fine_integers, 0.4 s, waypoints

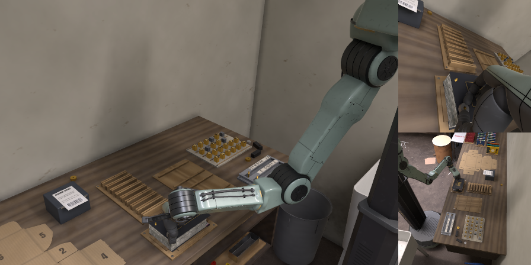R 312 490 49, 1 1 -100, 89 -45 0, 5, tips 22 38 128, 24 71 131, 8 54 76, -14 52 68. Base. Camera -426 928 899, 71 -51 -48, -57 -82 3
31210,48981,4935,-26691,-16487,-156,490,2183,3830,12815,2406,7066,13089,818,5393,7598,-1420,5204,6780,0,0,0

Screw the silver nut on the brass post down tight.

31165,49082,4924,-27699,-14881,-66,0,2324,4824,12397,2573,5985,12543,817,5395,7588,-1423,5212,6782,-1,-1,9
